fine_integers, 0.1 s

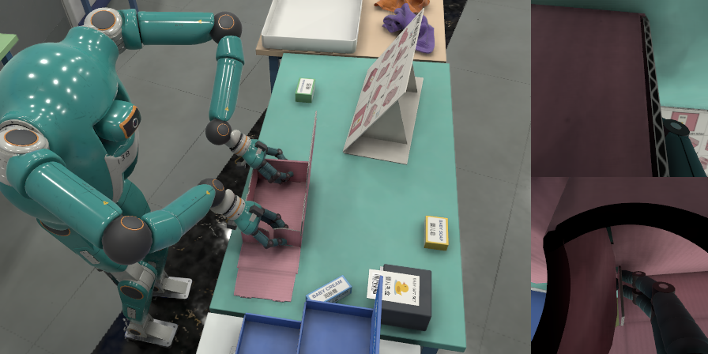R 577 -126 29, 73 2 -68, 0 100 2, 0, tips 0 -7 145, 12 7 147, -12 6 146. L 554 99 37, 78 4 -62, -6 100 0, 15, tips 0 17 144, 12 -16 144, -12 -13 145. Base. Camera 750 -878 1139, -17 64 -75, 98 19 -6
57735,-12597,2938,40,23231,224,0,0,-734,14536,1151,684,14658,-1152,633,14554,55390,9918,3667,-609,22415,327,1459,0,1711,14418,1151,-1595,14429,-1152,-1321,14479,0,0,0

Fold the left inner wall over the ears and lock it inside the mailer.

57880,-12567,2608,4,23265,212,40,0,1396,13409,1151,-1705,13268,-1151,-862,13854,55290,10176,3488,-599,22217,336,2768,0,2366,14461,1152,-2224,14530,-1151,-2227,14579,1,0,5
